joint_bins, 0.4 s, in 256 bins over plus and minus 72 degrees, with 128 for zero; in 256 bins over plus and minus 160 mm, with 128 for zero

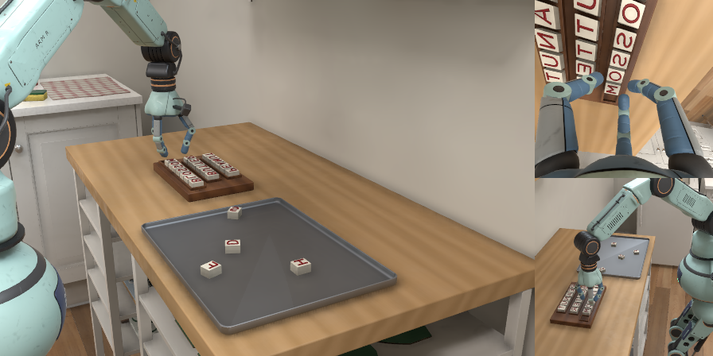R joints -43 45 77 -4 55 -120, 431 417 957, -1 0 -100, -97 25 1, 32, tips 0 -41 147, 13 7 147, -13 7 147. Torso joints 310. Base. Camera 1 -952 1377, 43 84 -33, 89 -46 -1

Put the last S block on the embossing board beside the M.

133 122 139 128 123 185 57 128 128 128 128 128 128 128 128 128 128 128 128 128
